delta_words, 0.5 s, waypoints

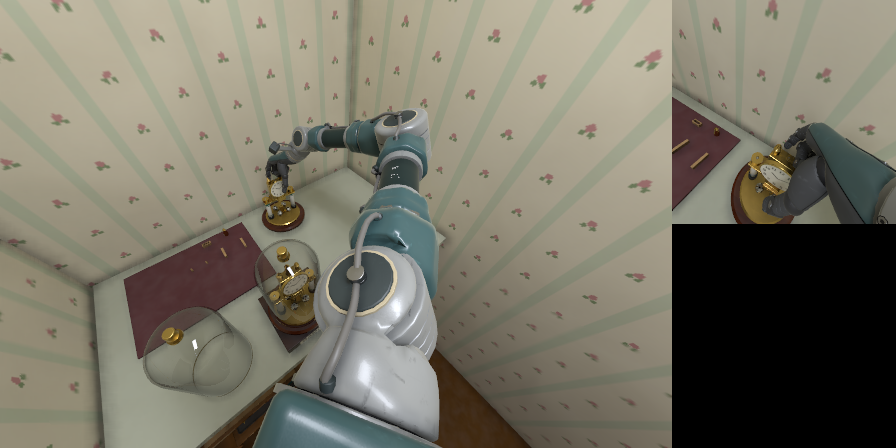R -215 510 640, -24 95 -22, -72 -2 69, 52, tips 15 1 124, 15 92 125, 6 44 73, -10 40 66, -21 39 60. Base. Head -73 49. Camera 701, 0 75 66, 100 0 0

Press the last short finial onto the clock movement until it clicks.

R right 1 down 12 near 3 tipnear 1 tipright 1t500500500i500500500m501500504r500499502l500500499
